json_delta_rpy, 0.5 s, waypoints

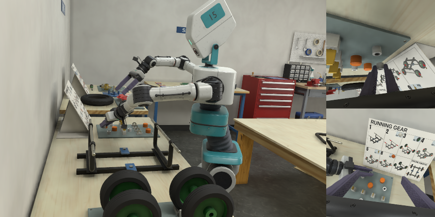R 579 -144 241, 59 39 -71, 55 -84 0, 128. L 641 -39 45, 66 -49 -57, 59 80 -1, 20. Base. Camera 105 1524 533, 12 -97 -22, -99 -14 8

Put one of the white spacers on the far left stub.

{"right": {"position": {"x": -0.1, "y": 0.2, "z": 0.2}}, "left": {"position": {"x": -93.5, "y": 171.2, "z": 52.7}, "rotation": {"roll": -10.9, "pitch": 13.4, "yaw": 10.6}, "grip": 0.00}}
